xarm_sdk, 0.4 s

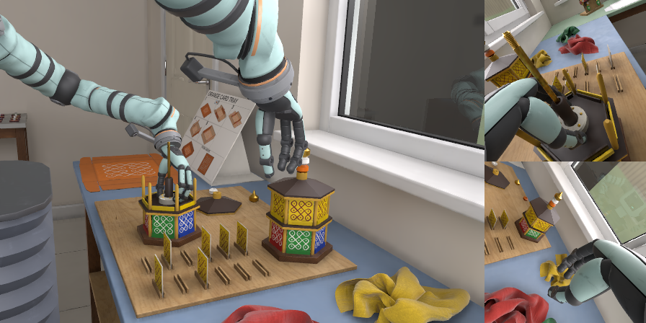R 452 -290 270, 0 0 -100, 90 43 0, 23, tips 13 21 105, 18 57 105, 3 57 105. L 415 115 102, -29 -20 -94, -50 86 -3, 39, tips 13 -11 105, 18 -63 105, 4 -64 106. Base. Camera 172 -770 415, 41 88 -25, 91 -42 3
right.set_servo_cartesian([452.1, -290.0, 269.9, 179.9, -0.1, 115.5])
right.set_gripper_position(243)
right.move_thumb(12.6, 21.5, 104.7)
right.move_index(18.1, 57.2, 105.0)
right.move_middle(2.9, 57.0, 104.9)
left.set_servo_cartesian([415.3, 115.0, 102.2, -178.4, -20.3, -150.5])
left.set_gripper_position(416)
left.move_thumb(13.0, -11.2, 104.7)
left.move_index(17.9, -62.8, 105.2)
left.move_middle(3.6, -63.7, 105.6)
base.move(0.0, 0.0, 0.0)

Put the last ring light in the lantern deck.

right.set_servo_cartesian([452.0, -289.8, 270.0, 179.9, -0.1, 115.5])
right.move_thumb(12.7, 21.0, 103.8)
right.move_index(18.1, 58.1, 104.9)
right.move_middle(3.0, 57.6, 104.9)
left.set_servo_cartesian([414.8, 114.9, 112.7, -178.3, -20.3, -150.5])
left.set_gripper_position(493)
left.move_thumb(13.0, -7.0, 104.7)
left.move_index(17.9, -66.9, 105.1)
left.move_middle(3.6, -68.6, 105.6)
base.move(0.1, 0.0, 0.0)
